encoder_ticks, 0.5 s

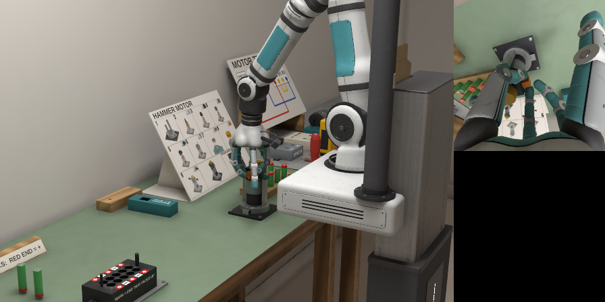R joints 12 4 140 -6 31 -28, 405 -87 983, 8 -7 -99, 94 34 5, 19, tips 0 -18 147, 105 -34 135, 10 13 146, -11 15 147, -107 -34 135. Torso joints 722. Base. Camera -528 1589 1594, 49 -82 -27, -86 -52 0
2188,2095,3643,1985,2395,1734,19,0,-18,147,105,-34,135,10,13,146,-11,15,147,-107,-34,135,722,0,0,2048

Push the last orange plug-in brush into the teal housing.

2179,2145,3577,2039,2461,1811,21,0,-18,147,111,-36,129,11,14,146,-11,15,147,-112,-36,129,722,0,0,2048
